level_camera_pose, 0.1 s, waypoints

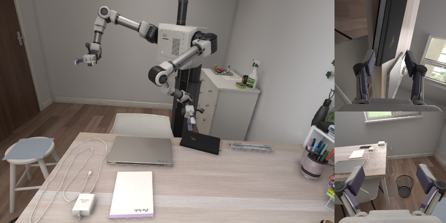R -516 297 1225, 1 7 -100, -100 5 -1, 96. L 197 562 983, 11 40 -91, 4 -91 -40, 59. Camera 1353, 4 44 90, 100 -8 0
R371574556501507400400505499096 L549641496511540409504409460059

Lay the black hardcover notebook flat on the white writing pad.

R371574556501507400400504499096 L550650494518528406505404472059
